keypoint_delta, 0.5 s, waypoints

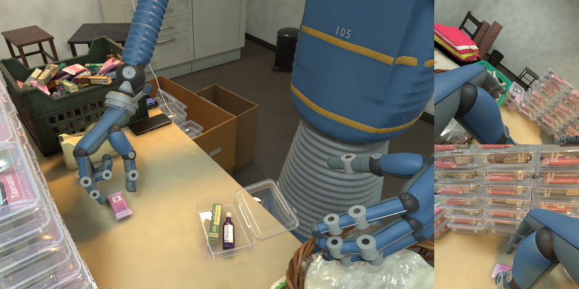R -272 632 641, 28 85 -45, -85 0 -52, 31, tips 26 35 198, 27 114 200, 11 70 120, -18 65 106. L 210 441 435, -85 40 35, 36 -4 93, 154, tips 26 17 196, 37 -167 199, 7 -168 200, -22 -169 194. Camera 703, 0 60 80, 100 0 0

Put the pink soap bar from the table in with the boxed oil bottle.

R509548487503501502496500498t500498500i499501500m500499500r500500499 L500500500500501499500500500
